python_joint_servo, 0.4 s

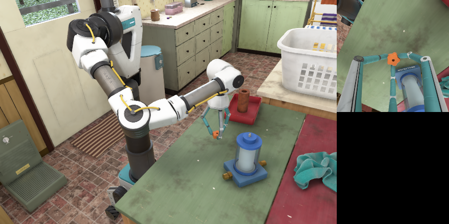R joints 57 23 -64 93 -121 102 -127, 484 -8 102, 0 0 -100, 99 12 0, 33, tips 0 -22 199, 21 13 199, -19 12 199. Torso joints 439. Camera 785 -776 771, -48 68 -56, 84 54 -7
arm.servo_j([0.999, 0.406, -1.117, 1.621, -2.104, 1.774, -2.220])
arm.gripper.move(0.033)
arm.move_thumb(0.000, -0.022, 0.199)
arm.move_index(0.021, 0.013, 0.199)
arm.move_middle(-0.019, 0.012, 0.199)
torso.move(0.439)

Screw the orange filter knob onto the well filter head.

arm.servo_j([1.270, 0.438, -1.203, 1.527, -1.864, 1.792, -2.407])
arm.gripper.move(0.019)
arm.move_thumb(0.000, -0.003, 0.193)
arm.move_index(-0.005, -0.003, 0.189)
arm.move_middle(0.006, -0.004, 0.189)
